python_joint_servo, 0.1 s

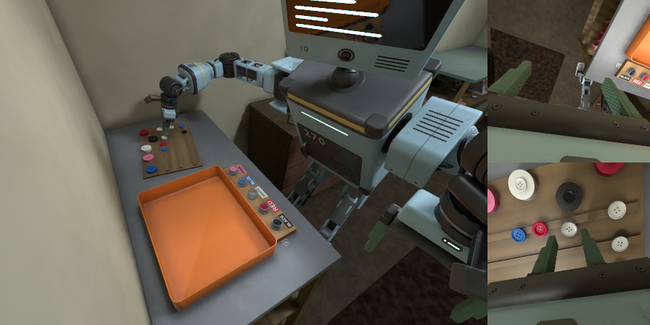R joints 116 89 -92 97 -99 69 -154, 470 -594 54, 27 -9 -96, -29 -96 1, 37. L joints 0 125 48 100 -59 96 -146, 460 363 299, 0 1 -100, 0 -100 -1, 110. Torso joints 359. Base. Camera 748 319 628, -48 -59 -65, -78 62 3
right.servo_j([2.023, 1.560, -1.598, 1.690, -1.720, 1.204, -2.682])
right.gripper.move(0.037)
left.servo_j([0.002, 2.179, 0.845, 1.745, -1.027, 1.679, -2.540])
left.gripper.move(0.110)
torso.move(0.359)
base.move(0.000, 0.000, 0.000)

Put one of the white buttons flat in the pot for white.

right.servo_j([2.016, 1.562, -1.601, 1.692, -1.726, 1.188, -2.677])
